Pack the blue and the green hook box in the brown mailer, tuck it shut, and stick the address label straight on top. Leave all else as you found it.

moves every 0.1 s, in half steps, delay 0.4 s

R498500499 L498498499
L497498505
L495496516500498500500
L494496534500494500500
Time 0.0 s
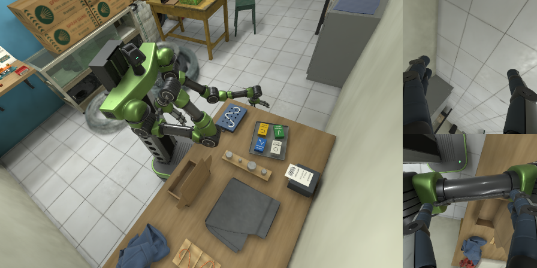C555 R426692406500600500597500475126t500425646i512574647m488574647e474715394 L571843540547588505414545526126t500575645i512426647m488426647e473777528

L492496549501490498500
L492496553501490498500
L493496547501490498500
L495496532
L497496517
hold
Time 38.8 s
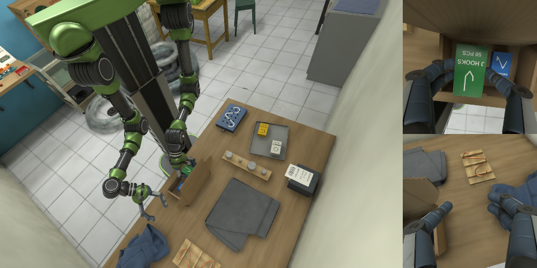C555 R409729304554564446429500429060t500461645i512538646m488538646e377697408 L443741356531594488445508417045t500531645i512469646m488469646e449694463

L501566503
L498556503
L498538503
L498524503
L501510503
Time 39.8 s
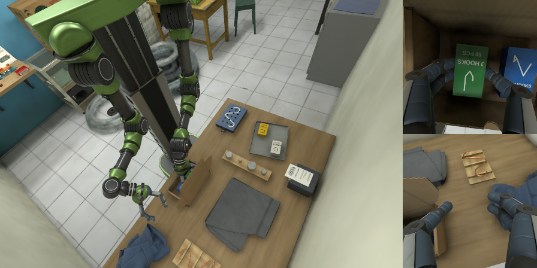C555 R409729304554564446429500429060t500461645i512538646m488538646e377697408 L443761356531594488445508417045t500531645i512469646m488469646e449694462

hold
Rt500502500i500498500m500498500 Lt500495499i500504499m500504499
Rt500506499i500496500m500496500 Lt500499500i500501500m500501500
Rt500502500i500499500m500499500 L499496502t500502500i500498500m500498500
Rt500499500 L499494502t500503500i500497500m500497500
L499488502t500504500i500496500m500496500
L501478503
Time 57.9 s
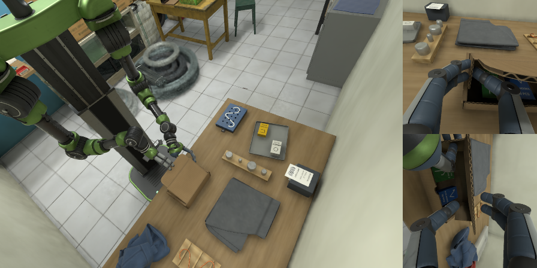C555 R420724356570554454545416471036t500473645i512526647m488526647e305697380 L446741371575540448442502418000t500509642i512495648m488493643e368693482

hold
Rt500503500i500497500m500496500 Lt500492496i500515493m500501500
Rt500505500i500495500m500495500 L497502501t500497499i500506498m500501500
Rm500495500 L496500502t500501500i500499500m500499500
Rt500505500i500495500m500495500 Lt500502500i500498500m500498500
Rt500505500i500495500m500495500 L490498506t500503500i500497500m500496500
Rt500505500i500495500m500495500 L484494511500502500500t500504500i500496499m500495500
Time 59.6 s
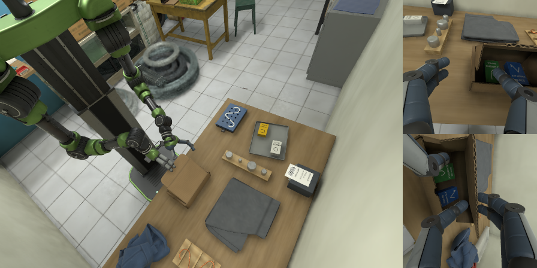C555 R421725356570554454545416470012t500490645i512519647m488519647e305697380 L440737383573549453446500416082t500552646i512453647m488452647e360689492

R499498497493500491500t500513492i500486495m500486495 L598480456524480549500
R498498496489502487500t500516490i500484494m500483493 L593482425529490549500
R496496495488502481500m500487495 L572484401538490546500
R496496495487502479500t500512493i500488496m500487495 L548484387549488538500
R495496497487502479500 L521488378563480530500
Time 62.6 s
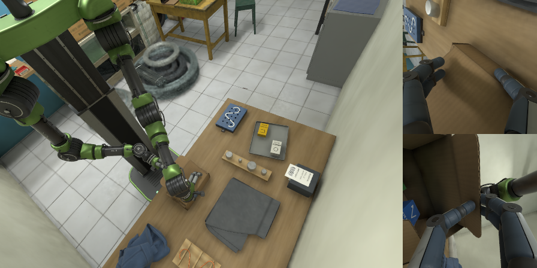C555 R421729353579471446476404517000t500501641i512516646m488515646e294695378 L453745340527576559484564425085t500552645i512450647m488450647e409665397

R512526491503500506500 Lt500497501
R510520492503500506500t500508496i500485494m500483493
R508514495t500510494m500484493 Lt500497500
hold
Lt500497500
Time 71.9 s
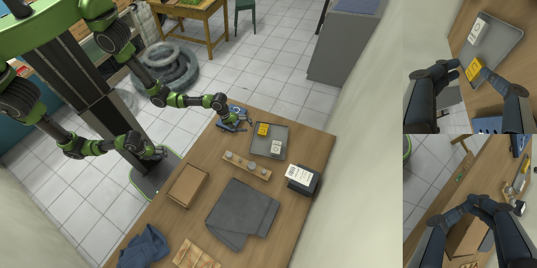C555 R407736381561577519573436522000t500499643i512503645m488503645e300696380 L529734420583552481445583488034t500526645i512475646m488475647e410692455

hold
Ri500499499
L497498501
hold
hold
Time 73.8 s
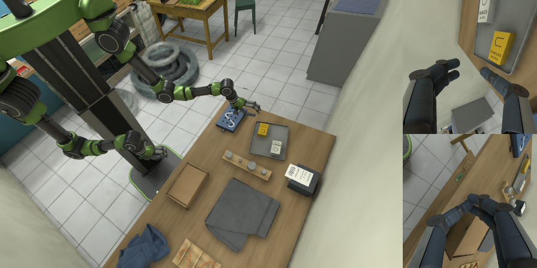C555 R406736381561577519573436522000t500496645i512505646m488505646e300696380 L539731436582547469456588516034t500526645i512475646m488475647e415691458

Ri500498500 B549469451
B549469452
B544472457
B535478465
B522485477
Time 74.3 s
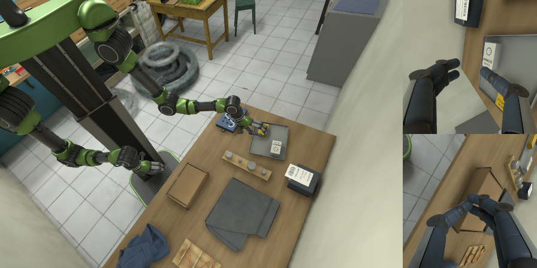C555 R404736348563577510576436512000t500496645i512505646m488505646e298696363 L543731386577547458458588522034t500526645i512475646m488475647e423691425

B509494490
hold
hold
L502500504500500500500
hold
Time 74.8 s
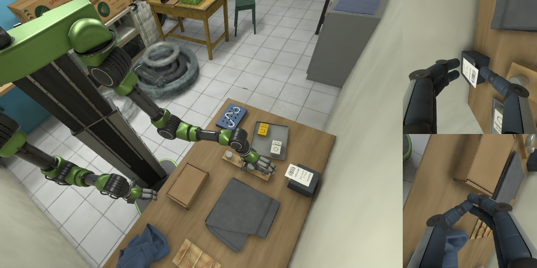C555 R398736322564577504576436504000t500496645i512504647m488504646e295696348 L541731344573547450461588527034t500526645i512475646m488475647e425691397

hold
hold
hold
hold
R497498505
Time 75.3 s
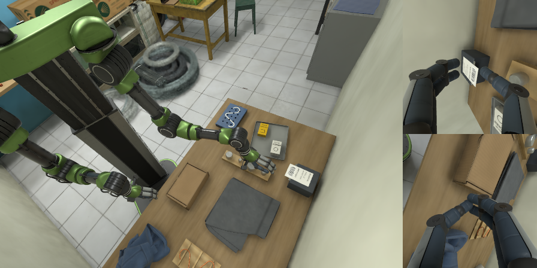C555 R399736324564577504577436504000t500496645i512504647m488504646e296696349 L542731346573547450461588527034t500526645i512475646m488475647e426690397

hold
hold
hold
hold
hold
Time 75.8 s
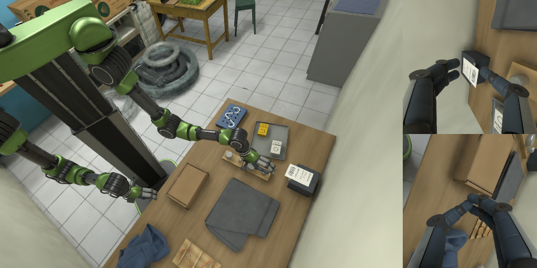C555 R399736324564577503577436504000t500496645i512504647m488504646e295696348 L542731346573547450461588527034t500526645i512475646m488475647e426691397

hold
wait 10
R511498509 L509502508
R528498519 L522506518
R555498537 L545512534499498497500
R576498549 L566520546
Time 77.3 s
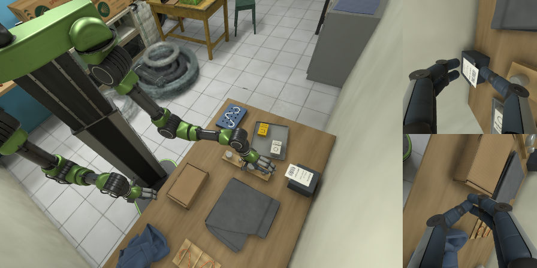C555 R399736324564577504577436504000t500496645i512504647m488504646e295696348 L542731346573547450461588527034t500526645i512475646m488475647e426691397

R574498548 L575530554
R560496540 L572536554
R534498525 L554534543
L532528528
R502498504m500499499 L514516515502500501500
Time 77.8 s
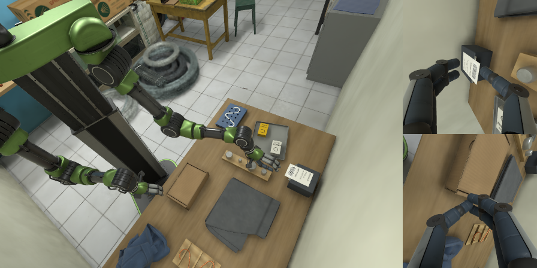C555 R410736330564577503577436504000t500496645i512504647m488504646e304697346 L551735352574546451462589526034t500526645i512475646m488475647e433688397

L503508506
hold
hold
hold
hold
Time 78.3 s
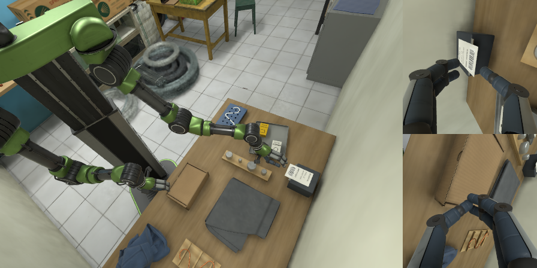C555 R415736333564577503577436504000t500496645i512504647m488504646e308696345 L559740358573547451461588526034t500526645i512475646m488475647e441684398

hold
hold
hold
hold
hold
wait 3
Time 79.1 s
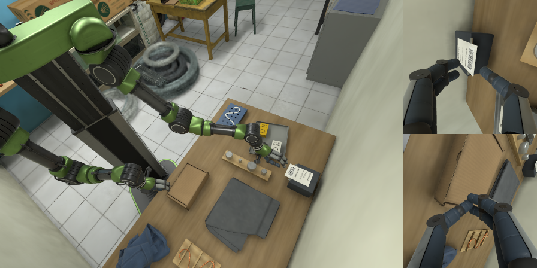C555 R415736333564577504577436504000t500496645i512504647m488505646e308696345 L559741358573547451461588527034t500526645i512475646m488475647e441684398

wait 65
L504502498t500496500i500503500m500505499
L509510493t500495500i500504500m500506499
L519520488
L528530484500498500500t500495500i500504500m500505500
L532528482t500495500i500504500m500504500
L532526482t500495500m500504500
L524516484t500495500i500504500m500505500
L517508487t500495500i500504500
L507502492t500495500m500504500
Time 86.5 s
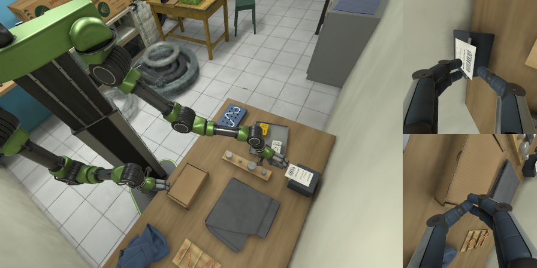C555 R415736333564577504577436504000t500496645i512504647m488505646e308696345 L564745356574547451461588526021t500519645i512480646m488482646e448679396

Lt500495500i500504500m500505500
Lt500495500i500504500
Lt500495500m500505500
Lt500495500i500504500m500505500
Lt500496500i500504500m500505500
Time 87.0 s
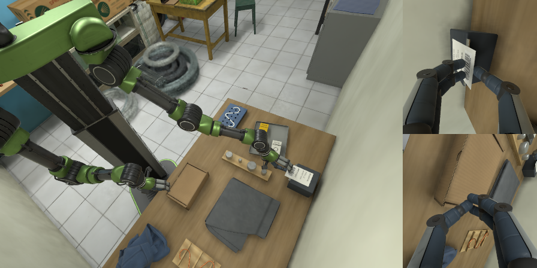C555 R415736333564577504577436504000t500496645i512504647m488505646e308696345 L568748353574547452461588526009t500512645i512485646m488487646e455673394

Lm500500499
L500496500i500504500m500500499
L500492500t500499499i500504500
L501486498t500495498i500502499m500506498
L502474497t500490495i500505497m500510497
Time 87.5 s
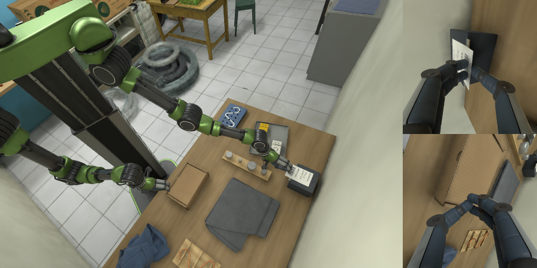C555 R415736333564577504577436504000t500496645i512504647m488505646e308696345 L567748353574547452461588526000t500508646i512490646m488491647e455673394

L505462496t500486493i500508496m500512496
L508448495
L509438493t500488494
L508430491498502499500
L501430491498504499500
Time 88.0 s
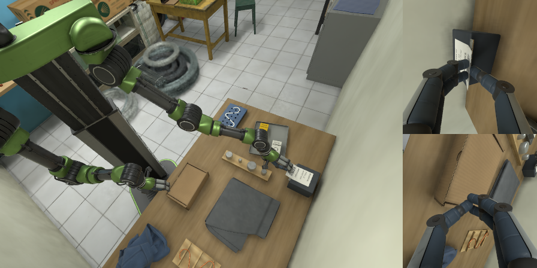C555 R415736333564577504577436504000t500496645i512504647m488505646e308696345 L568745353574547452461588526000t500506645i512491646m488492646e454674394

L476434490496514495500t500489495i500508497m500509496
L444440493495524492500
L404450494495538488500i500508496
L372458497495550488500
L350472498498558492500
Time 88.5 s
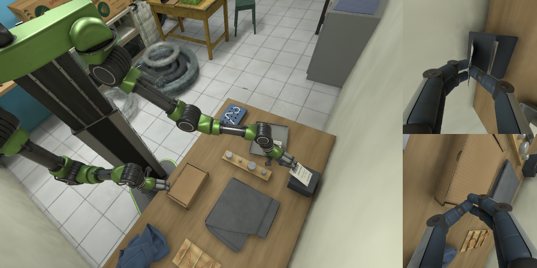C555 R415736333564577504577436504000t500496645i512504647m488505646e308696345 L569732351573546449462589527000t500505645i512492646m488493646e452676394

L342482500500560496500
L339492501500560500500
L338498500501558503500
L338500500499556506500
L337500501498554508500
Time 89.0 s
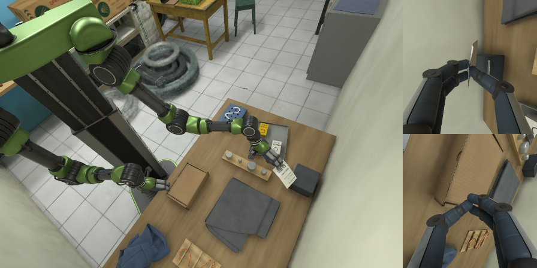C555 R415736333564577504577436504000t500496645i512504647m488505646e308696345 L545724350555542428477591535000t500505645i512492646m488493646e433688400

L338498502498552508500
L338498502498552508500
L338500502496550507500
L337500501494552506500
L338502502495552504500
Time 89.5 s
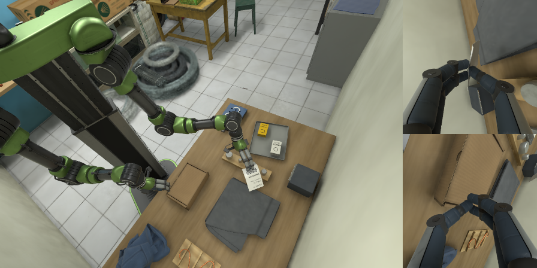C555 R415736333564577504577436504000t500496645i512504647m488505646e308696345 L512724349522543412489590541000t500505645i512492646m488493646e416694404

L338504502495554501500t500490495m500510495
L338508502496554500500
L339510501498556496500
L345514499500556496500
L357516499501554494500
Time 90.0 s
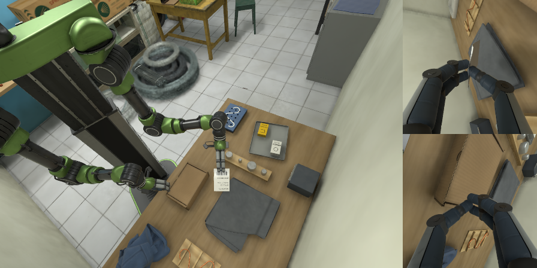C555 R415736333564577504577436504000t500496645i512504647m488505646e308696345 L478724350489541409501591541000t500505645i512492646m488493646e400696407

L383516501501544494500
L414514500500532496500
L449508500
L474504501501508498500
hold
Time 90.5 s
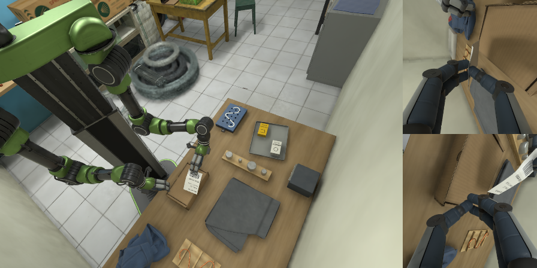C555 R415736333564577504577436504000t500496645i512504647m488505646e308696345 L447727350458542420518591537000t500505645i512492646m488493646e385696410

L497500501500502500500
hold
hold
L499498502
hold
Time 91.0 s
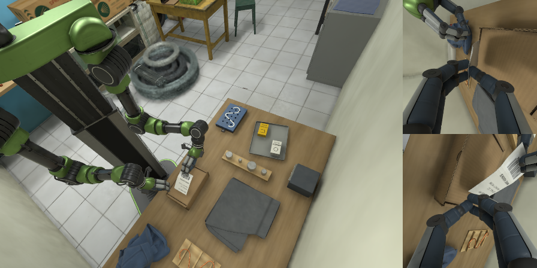C555 R415736333564577504577436504000t500496645i512504647m488505646e308696345 L441729350452543423523590536000t500505645i512492646m488493646e381696412

hold
hold
Lt500491496i500509496m500510495
hold
hold
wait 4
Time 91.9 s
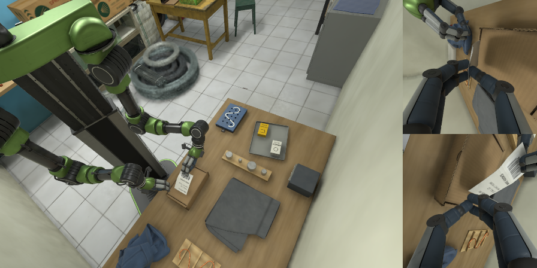C555 R415736333564577504577436504000t500496645i512504647m488505646e308696345 L441729350452542423522591536000t500505645i512492646m488493646e382696412

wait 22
Lt500492497m500511495
hold
hold
hold
hold
hold
hold
hold
hold
hold
hold
hold
hold
hold
hold
hold
hold
hold
hold
hold
L497500501
R503500502 L496504502
R511502502 L494510503
R520504502 L492520505499498497500
R526506504 L491528507500498496500
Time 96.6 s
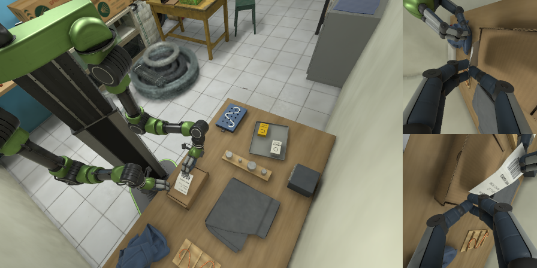C555 R415736333564577504577436504000t500496645i512504647m488505646e308696345 L441729350452542423522591536000t500505645i512492646m488494646e382696412

R529508506 L493534508504498493500
R531508507 L496534511507498492500
R529508506 L502532513512500491500
R531510507 L504530514515500490500
R531516507 L505530515519500488500
